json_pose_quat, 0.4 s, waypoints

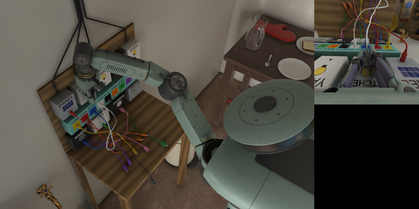R 806 70 307, 7 -1 -100, -1 100 -1, 13. Base. Camera 81 568 1250, 39 -51 -77, -80 -60 0
{"arm": {"position": [0.806, 0.070, 0.307], "rotation": [0.035, -0.004, 0.999, -0.003], "gripper": 0.013}, "base": [0.000, 0.000, 0.000]}

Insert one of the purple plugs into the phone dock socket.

{"arm": {"position": [0.766, 0.077, 0.311], "rotation": [0.030, -0.132, 0.991, 0.007], "gripper": 0.023}, "base": [0.000, 0.000, 0.001]}
